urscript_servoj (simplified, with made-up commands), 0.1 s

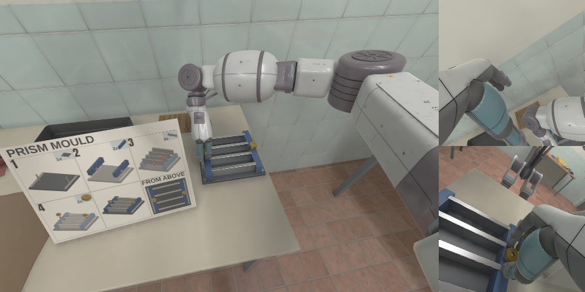R joints 110 28 -97 89 120 -94 -113, 623 -45 75, 0 1 -100, -99 13 1, 35, tips 21 30 153, 29 85 154, 6 85 154. L joints 130 16 -59 96 69 -115 69, 664 -72 588, 0 0 -100, -100 0 0, 119, tips 22 14 152, 30 -130 154, 6 -130 154. Torso joints 459. Base. Head -11 49. Camera 204 -15 574, 65 -13 -75, -20 -98 0
right: servoj([1.9149, 0.4933, -1.6951, 1.5547, 2.0939, -1.6402, -1.9724])
right: rq_move(181)
right: set_thumb([0.021, 0.030, 0.153])
right: set_index([0.029, 0.085, 0.154])
right: set_middle([0.006, 0.085, 0.154])
left: servoj([2.2743, 0.2801, -1.0226, 1.6683, 1.2079, -2.0130, 1.2012])
left: rq_move(0)
left: set_thumb([0.022, 0.014, 0.152])
left: set_index([0.030, -0.130, 0.154])
left: set_middle([0.006, -0.130, 0.154])
set_torso([0.459])
set_base([0.000, 0.000, 0.0000])
set_head([-0.1988, 0.8515])

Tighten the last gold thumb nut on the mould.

right: servoj([1.9356, 0.4261, -1.7278, 1.5388, 2.0312, -1.7762, -2.1927])
left: servoj([2.2737, 0.2798, -1.0225, 1.6693, 1.2077, -2.0126, 1.2025])
set_base([0.000, 0.000, -0.0001])
set_head([-0.1981, 0.8528])
